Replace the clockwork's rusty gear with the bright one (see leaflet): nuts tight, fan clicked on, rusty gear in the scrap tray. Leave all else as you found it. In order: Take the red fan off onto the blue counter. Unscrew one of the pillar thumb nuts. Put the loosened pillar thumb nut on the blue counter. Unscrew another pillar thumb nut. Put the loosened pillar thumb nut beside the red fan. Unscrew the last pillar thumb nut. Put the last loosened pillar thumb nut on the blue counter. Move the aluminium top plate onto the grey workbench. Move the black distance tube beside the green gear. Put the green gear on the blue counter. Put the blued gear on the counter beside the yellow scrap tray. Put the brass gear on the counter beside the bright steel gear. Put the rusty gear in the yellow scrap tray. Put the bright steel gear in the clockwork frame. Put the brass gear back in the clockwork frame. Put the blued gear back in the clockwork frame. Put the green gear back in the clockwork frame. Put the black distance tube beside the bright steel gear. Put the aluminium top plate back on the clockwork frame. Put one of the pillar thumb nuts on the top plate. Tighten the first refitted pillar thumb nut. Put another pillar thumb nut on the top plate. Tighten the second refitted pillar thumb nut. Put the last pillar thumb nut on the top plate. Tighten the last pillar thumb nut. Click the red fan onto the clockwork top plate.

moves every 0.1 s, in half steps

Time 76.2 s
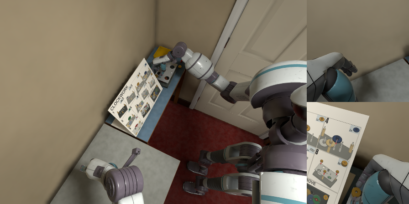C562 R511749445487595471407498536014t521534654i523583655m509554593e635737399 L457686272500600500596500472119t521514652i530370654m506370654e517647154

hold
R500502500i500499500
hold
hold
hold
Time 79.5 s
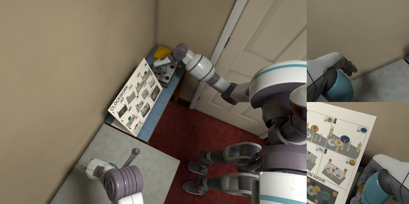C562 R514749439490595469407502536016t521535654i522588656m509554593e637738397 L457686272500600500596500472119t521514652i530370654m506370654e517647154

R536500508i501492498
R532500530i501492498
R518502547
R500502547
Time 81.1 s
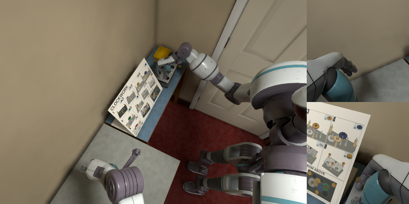C562 R520749443490595469407502536010t521534654i524576654m509554593e641737398 L458686272500600500596500472119t521514652i530370654m506370654e517647154

R479502534i499503500
R466500513i499504500
R467498488i499504501
R475498470
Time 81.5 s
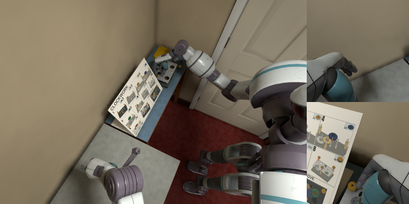C562 R515749448490594469407502536013t521535654i523582655m509554593e636735402 L457686272500600500596500472119t521514652i530370654m506370654e517647154

R489500458
R505502454
R522502465i501494499
R534502484i501494498e528508480
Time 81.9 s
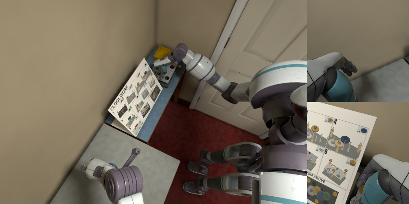C562 R513749440490595469407502536015t521535654i522586656m509554593e638737398 L457686272500600500596500472119t521514652i530370654m506370654e517647154

R538502507i500494498
R532502526i500497499
R515498544
R497502545i499503501
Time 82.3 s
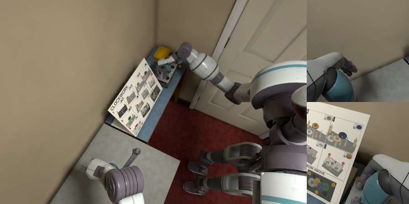C562 R520749444490595469407502536011t521534654i524577654m509554593e641737398 L458686272500600500596500472119t521514652i530370654m506370654e517647154

R478502532i499504501
R469500514
R472498490i499502501
R476500472
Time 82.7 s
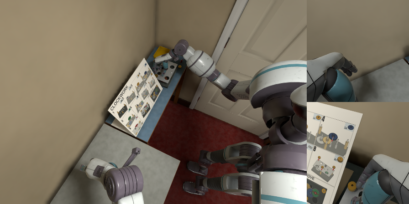C562 R515749448490594469407503536013t521535654i523583655m509554593e636735402 L457686272500600500596500472119t521514652i530370654m506370654e517647154

R478500480503500505500
R481502494505500509500
R489504501504500507500i500497499
R496506502i500499499
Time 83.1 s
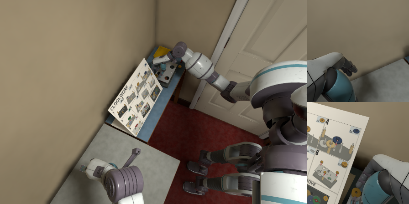C562 R511749445487595471407498536013t521535654i523582655m509554593e635737400 L457686272500600500596500472119t521514652i530370654m506370654e517647154

hold
hold
hold
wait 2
Rt500504500i500497500
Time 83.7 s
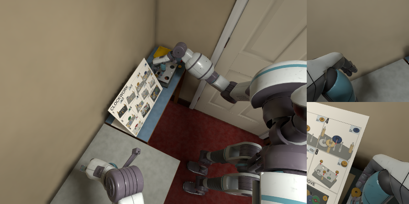C562 R511750446486595471407498536013t521535654i523582655m509554593e635737399 L457686272500600500596500472119t521514652i530370654m506370654e517647154

Rt500506499i500496500
Ri500496500
Rt500501500i500499500
Rt501504499i501496499m500500499
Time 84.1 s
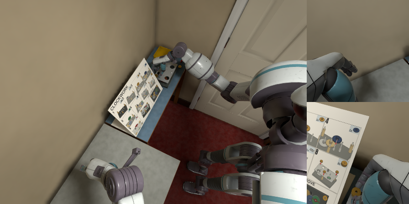C562 R511750446486595471407498536009t521537653i523579655m509554593e635737399 L457686272500600500596500472119t521514652i530370654m506370654e517647154

Rt501509498i501492498m500500496
Rt502512497i502489497
Rt501512497m500500496
Rt501512497i502489497m500500496
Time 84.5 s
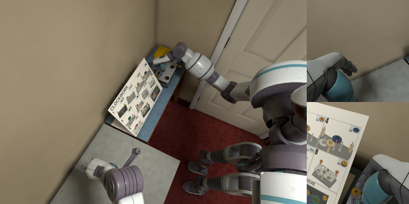C562 R511750446486595471407498536007t521539653i524578655m509554588e635737399 L457686272500600500596500472119t521514652i530370654m506370654e517647154

R499500498m500500496
Rm500500496
Rt502512497m500500496
hold
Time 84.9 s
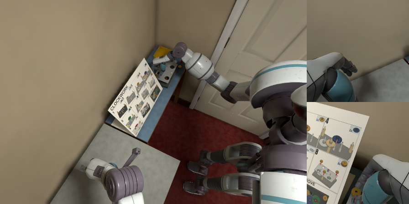C562 R511750446486595471407498536007t521539653i524578655m509554583e635737399 L457686272500600500596500472119t521514652i530370654m506370654e517647154

R500498500m500500496
R500494500
hold
R499496498m500502499
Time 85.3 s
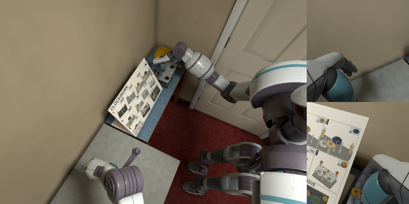C562 R511749446486595471407498536007t521539653i524578655m509554579e635736400 L457686272500600500596500472119t521514652i530370654m506370654e517647154

hold
hold
hold
R500484500e493502499
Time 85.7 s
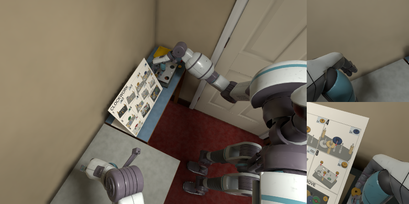C562 R511749445486595471407498536008t521539653i524578655m509556579e635737400 L457686272500600500596500472119t521514652i530370654m506370654e517647154

R498468501
R488466507500496500500
R474478514500492500500
R451504526498482501500
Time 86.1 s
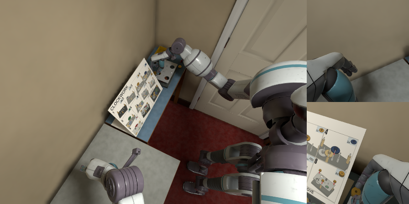C562 R507743447487595470405497532007t521539653i524578655m509556579e631735403 L457686272500600500596500472119t521514652i530370654m506370654e517647154

R431528537498476501500
R426554539500476500500
R435576535501478502500
R457588521501484502500
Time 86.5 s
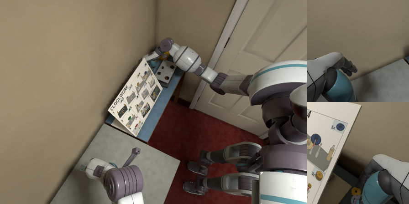C562 R493756455493594468401498515007t521539653i524578655m509556579e616729411 L457686272500600500596500472119t521514652i530370654m506370654e517647154

R476584510501492502500
R493566504
R498540501
R500518500t503512497
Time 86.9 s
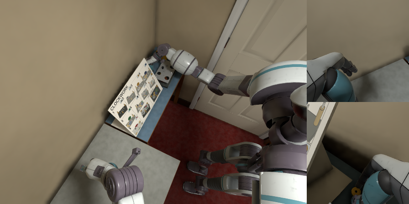C562 R491767456493594468401497513007t522539653i524578655m509556579e613729410 L457686272500600500596500472119t521514652i530370654m506370654e517647154

hold
hold
hold
R501506497t502509498i501492498
Rt500503499i500497499
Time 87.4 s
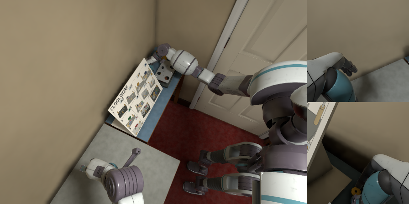C562 R491768456493595468401497513007t522539653i524578655m509556579e613729410 L457686272500600500596500472119t521514652i530370654m506370654e517647154

Rt500499500i500501500
hold
R499504498t500498500e496504493
R500488500i500500499e497502495
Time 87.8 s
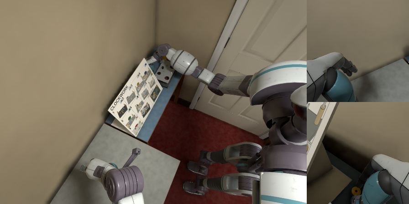C562 R491768456493595468401497513009t522539653i524581655m509556579e612730409 L457686272500600500596500472119t521514652i530370654m506370654e517647154

R504468500500502500500t500498500
R514440504504508500500
R528426506508514498500t500498500m500499506
R548424509512522498500m500500507
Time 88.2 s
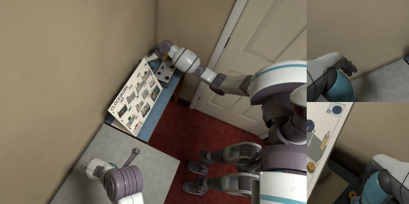C562 R493759456492595471401497517011t522537653i524580654m509556579e617729410 L457686272500600500596500472119t521514652i530370654m506370654e517647154

R563434512516530496500i500500501m500500507
R575448517521538493500m499501505e569516481
R580460519522542490500
R582474518522544486500m500500503
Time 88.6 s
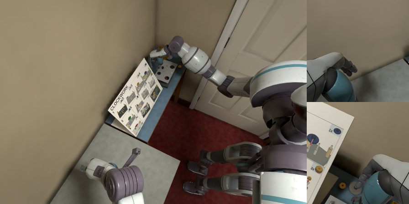C562 R509745461491599488410497543013t521536653i524581655m508556588e631732407 L457686272500600500596500472119t521514652i530370654m506370654e517647154

R578486519520542487500
R560500515517532489500m500500502
R540508511510522490500m500499502
R519508506
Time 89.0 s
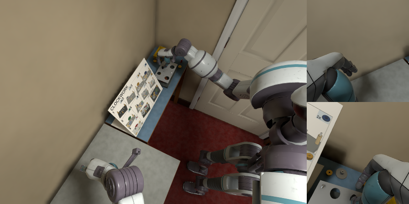C562 R522743464496600501423496563012t522536653i524581655m509556591e640735403 L457686272500600500596500472119t521514652i530370654m506370654e517647154

R505506502503504496500
Rm500499501
hold
hold
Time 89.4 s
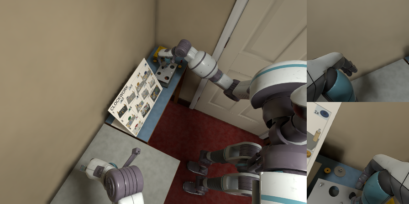C562 R523744465498600502424497565011t522536653i524581655m509554593e640735402 L457686272500600500596500472119t521514652i530370654m506370654e517647154

R498516501
R498532501
R500534500
R500524500500498500500
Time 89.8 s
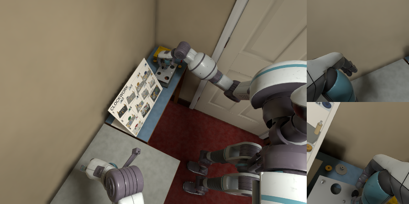C562 R523748465498600502424497565011t522536653i524581655m509554593e641736401 L457686272500600500596500472119t521514652i530370654m506370654e517647154

R500512500
hold
hold
Rt500503500i500496500
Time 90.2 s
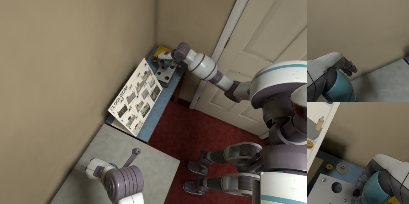C562 R523750465498600502423497564011t522536653i524580655m509554593e641736400 L457686272500600500596500472119t521514652i530370654m506370654e517647154

Rt500504500i500494500
Ri500494500
Rt500504500i501494500
Rt500499500i501494500
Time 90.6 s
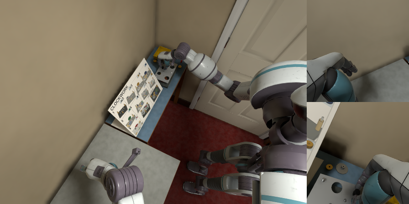C562 R523750465498600502423497564005t522539653i524574656m509554593e641736400 L457686272500600500596500472119t521514652i530370654m506370654e517647154

Rt500501500i501496499
Rt500507498i501492497m500500498
Rt501514496i502488495m500499496
Rt501516496i502486495
Ri502485495m500500496
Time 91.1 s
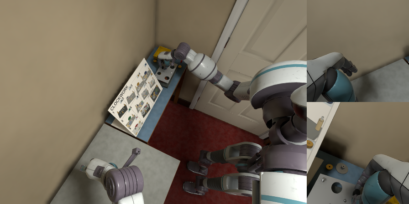C562 R523750465498600502423497564003t522540653i524572655m509554589e641736400 L457686272500600500596500472119t521514652i530370654m506370654e517647154

Rm500500496
Rm500500496
Rt502514496m500500496
R500492500
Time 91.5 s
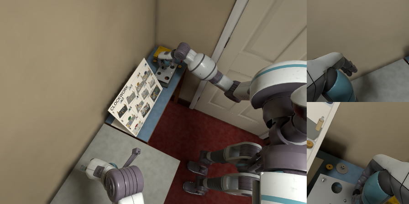C562 R523750465498600502423497564002t521540653i524572655m509554585e641736400 L457686272500600500596500472119t521514652i530370654m506370654e517647154

R500478500m500500496
R498462501
R500454500
R505444497m500501498
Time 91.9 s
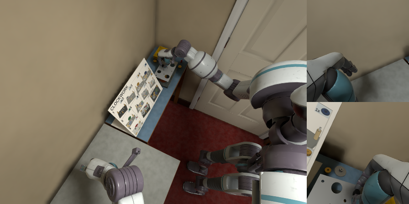C562 R523745465498600502423497564003t522540653i524572655m509554581e640734403 L457686272500600500596500472119t521514652i530370654m506370654e517647154

R516434492
R531430477500498500500
R544440456497492499500
R548456433497488499500
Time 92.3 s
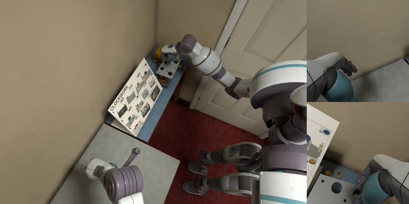C562 R527732461497600502423496563003t522540653i524572655m509555579e643732405 L457686272500600500596500472119t521514652i530370654m506370654e517647154

R542472412499484498500e540510474
R531488397499480498500
R519500390499478498500
R507508390499476498500
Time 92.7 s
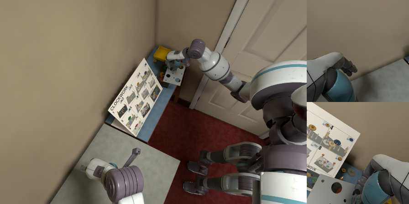C562 R536727439497600503414496551003t522540653i524572655m509555579e652735399 L457686272500600500596500472119t521514652i530370654m506370654e517647154

R498512390497476499500
R491516389497476499500
R486518389497476499500
R481520392497476499500
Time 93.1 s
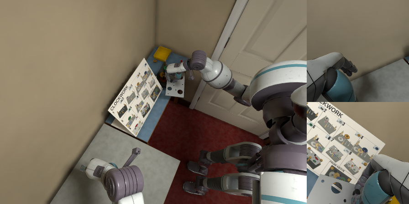C562 R534730416497600502407497536003t522540653i524572655m509555579e656737393 L457686272500600500596500472119t521514652i530370654m506370654e517647154

R477520392497476499500e490514476
R475520393497476499500e484516474
R471520395497476499500
R467522395498476501500
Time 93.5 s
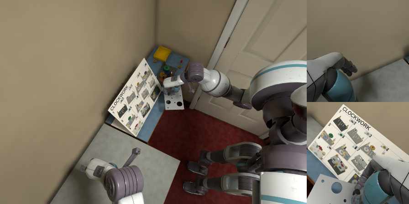C562 R529734393498600501402497519003t522540653i524572655m509555579e653740388 L457686272500600500596500472119t521514652i530370654m506370654e517647154

R467522395498476501500
R465522396498476501500
R462522398498476501500
R462524398497478499500e456518469
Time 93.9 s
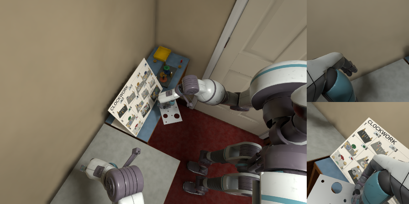C562 R521739371497600501400497502003t522540653i524572655m509555579e646742384 L457686272500600500596500472119t521514652i530370654m506370654e517647154

R460524399497478499500e453518466
R458524400500476500500e452516469
R457524403500476500500e449514473
R457524403498478501500e448514471
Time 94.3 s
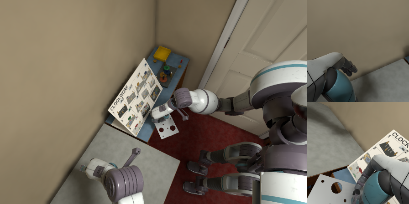C562 R512744350498600501401498485003t522540653i524572655m509555579e635746378 L457686272500600500596500472119t521514652i530370654m506370654e517647154

R455524402498478501500e447512469
R453524403498478501500e444510467
R451522404498478501500e443506465
R453526403497476499500e443506465
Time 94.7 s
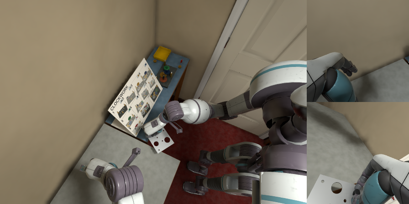C562 R502750329498600500405498469003t522540653i524572655m509555579e623748371 L457686272500600500596500472119t521514652i530370654m506370654e517647154

R449524405498476501500e434496490
R448528407498478501500e428490509
R448528410498478501500t502515495i502486495m500501499e427490503
R449530414498480501500e425484508
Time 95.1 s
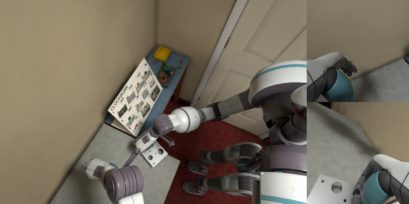C562 R491756309498600500412498453003t522540653i524572655m509555579e607747369 L457686272500600500596500472119t521514652i530370654m506370654e517647154

R452530419498482501500e428482509
R462534441498486501500e442478522
R480540467e470486525
R494536492496498502500
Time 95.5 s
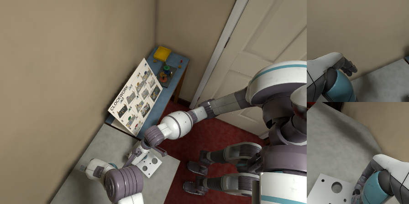C562 R483763295498600500417498445003t522540653i524572655m509556578e595743373 L457686272500600500596500472119t521514652i530370654m506370654e517647154

R502532499
R501520502
hold
hold
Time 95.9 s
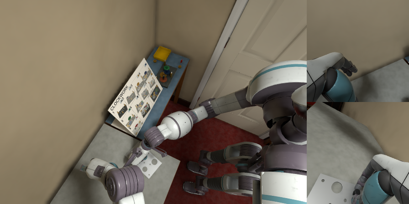C562 R483767295497600499417497444003t522540653i524572655m509556578e596743373 L458685272500600500596500472119t521514652i530370654m506370654e517647154

hold
hold
R499512503t501508498i501493498
Rt500501500i500500501
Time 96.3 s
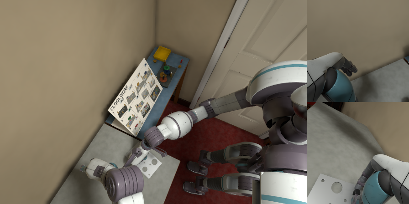C562 R483767295497600498417497444004t522540653i524572655m509556578e596743373 L457686272500600500596500472119t521514652i530370654m506370654e517647154

Rt500499500i500501500
hold
Rt500499500i500502500
Ri500502500
Rt500498500i499503500
Rt500497500
R499502503i499503500
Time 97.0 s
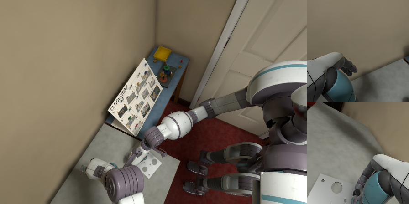C562 R483767295497600498417497444006t521538652i524574654m509556578e596743373 L458686272500600500596500472119t521514652i530370654m506370654e517647154

R499488503t500497501
R501472502500500500500t500497501
R506462503t500500501i500502500m500499505
R525464509t500502500
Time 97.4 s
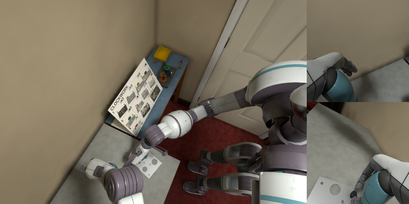C562 R484762295497600498417497444011t521535653i524577655m509555579e595743374 L457686272500600500596500472119t521514652i530370654m506370654e517647154

R550468517t500503500m500499510
R563474521m500500506
R560482518m500501505
R541490512m500500503
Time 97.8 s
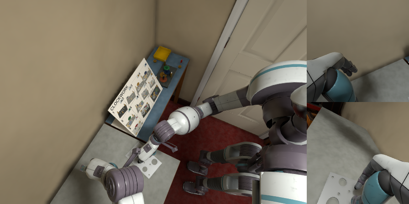C562 R497756299497600498417497444008t521538653i524578655m509555589e603743379 L457686272500600500596500472119t521514652i530370654m506370654e517647154

R516498505m500500503
R501500502
Rm500500502
hold
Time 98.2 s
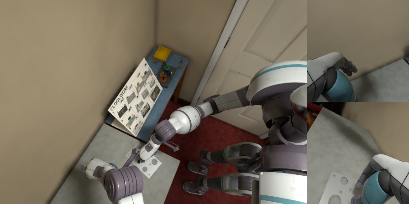C562 R497756300497600499417497444008t521538653i524578655m509555592e604743380 L457686272500600500596500472119t521514652i530370654m506370654e517647154

R503502501
R504502507499502498500
R504504520499506498500
R505506536498510496500e525502509
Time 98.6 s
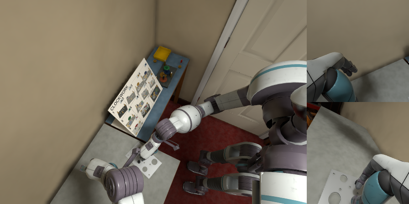C562 R498756303498600498415498447008t521538653i524578655m509554592e605743381 L457686272500600500596500472119t521514652i530370654m506370654e517647154

R508508550495514496500e538502512
R512508566494518494500e547502516
R518510581494522494500e557500522
R523514594494524494500e566498526
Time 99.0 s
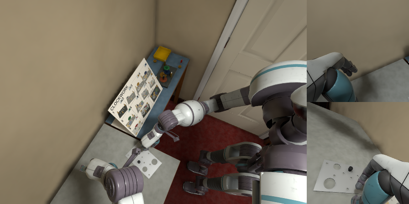C562 R501758318502600493409499459008t521538653i524578655m509554592e615743384 L457686272500600500596500472119t521514652i530370654m506370654e517647154

R529512605494528494500e572494529
R534510615494530492500e579490533
R542508625496532493500e584486535
R550502632499534494500e589480534
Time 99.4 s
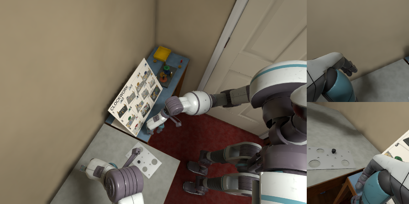C562 R508760339504599488403502478008t521538653i524578655m509554592e632741391 L457686272500600500596500472119t521514652i530370654m506370654e517647154

R556498635499534494500e590474538
R560490638500534496500e591468540
R564486638503534496500e590462538
R566476633505532497500
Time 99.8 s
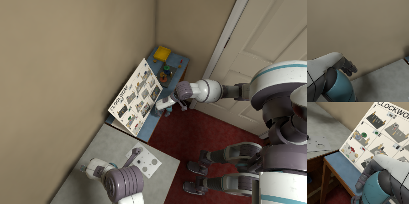C562 R521758369504599486400505503008t521538653i524578655m509554592e652734399 L457686272500600500596500472119t521514652i530370654m506370654e517647154

R566468628507530496500
R566462619508528498500e576448541
R561456610509526500500e572444541
R558452601509522500500e565444538
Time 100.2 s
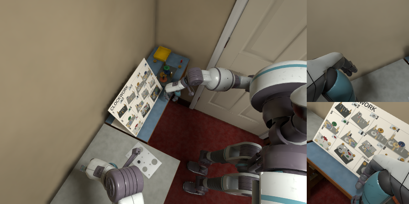C562 R535750395502599490403505524008t521538653i524578655m509554592e670723407 L457686272500600500596500472119t521514652i530370654m506370654e517647154

R551448588509520500500e556444536
R548448577510518502500e551444532
R539448565510514502500e543448529
R533452553509512500500e536454529
